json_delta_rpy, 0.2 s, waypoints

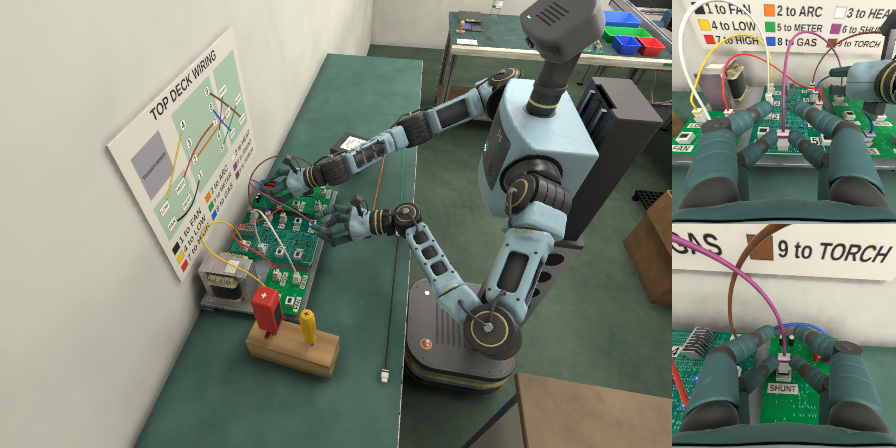R 714 70 97, 90 2 -44, 4 -100 4, 18, tips 19 -17 131, 19 17 131, -19 12 130, -19 -12 130. L 527 219 134, 97 1 -26, 1 -100 1, 21, tips 19 17 131, 19 -20 131, -19 -13 130, -19 11 130. Base. Camera 371 840 822, 13 -67 -73, -98 -18 0

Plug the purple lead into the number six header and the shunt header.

{"right": {"position": {"x": 2.1, "y": -0.3, "z": -7.5}, "rotation": {"roll": 0.0, "pitch": 0.1, "yaw": 0.0}, "thumb": {"thumb_x": -0.2, "thumb_y": -0.6, "thumb_z": 0.2}, "index": {"index_x": 0.0, "index_y": -0.2, "index_z": -0.9}, "middle": {"middle_x": 0.0, "middle_y": -39.7, "middle_z": -30.8}, "ring": {"ring_x": 0.0, "ring_y": 40.0, "ring_z": -30.8}}, "left": {"thumb": {"thumb_x": 0.0, "thumb_y": -0.6, "thumb_z": 0.0}, "middle": {"middle_x": 0.0, "middle_y": 41.0, "middle_z": -31.4}, "ring": {"ring_x": 0.0, "ring_y": -40.5, "ring_z": -31.7}}, "base": {"forward": -0.1, "left": 0.1, "turn_left": 0.0}}
